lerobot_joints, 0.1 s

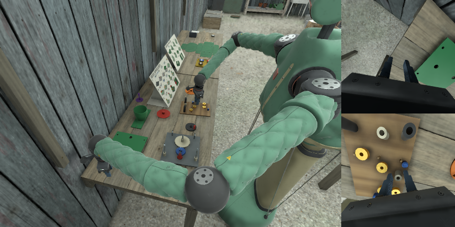R joints 63 65 -98 122 61 -69 35, 551 -324 33, 0 0 -100, 47 -88 0, 30. L joints 78 51 -96 74 87 -73 43, 891 479 122, 0 0 -100, 33 -94 0, 30. Torso joints 811. Base. Camera 484 890 944, 17 -73 -66, -97 -24 2
{"right_j1.pos": 63.0, "right_j2.pos": 65.3, "right_j3.pos": -97.9, "right_j4.pos": 121.8, "right_j5.pos": 61.4, "right_j6.pos": -69.1, "right_j7.pos": 34.5, "right_grip.pos": 27, "left_j1.pos": 78.3, "left_j2.pos": 51.2, "left_j3.pos": -96.1, "left_j4.pos": 74.4, "left_j5.pos": 86.7, "left_j6.pos": -73.0, "left_j7.pos": 43.4, "left_grip.pos": 27, "t1.pos": 810.7, "forward.pos": 0.0, "left.pos": 0.0, "turn_left.pos": 0.0}

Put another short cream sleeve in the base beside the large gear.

{"right_j1.pos": 63.0, "right_j2.pos": 65.3, "right_j3.pos": -97.9, "right_j4.pos": 121.8, "right_j5.pos": 61.4, "right_j6.pos": -69.1, "right_j7.pos": 34.5, "right_grip.pos": 4, "left_j1.pos": 78.3, "left_j2.pos": 51.2, "left_j3.pos": -96.1, "left_j4.pos": 74.4, "left_j5.pos": 86.7, "left_j6.pos": -73.0, "left_j7.pos": 43.4, "left_grip.pos": 27, "t1.pos": 810.7, "forward.pos": 0.0, "left.pos": 0.0, "turn_left.pos": 0.0}
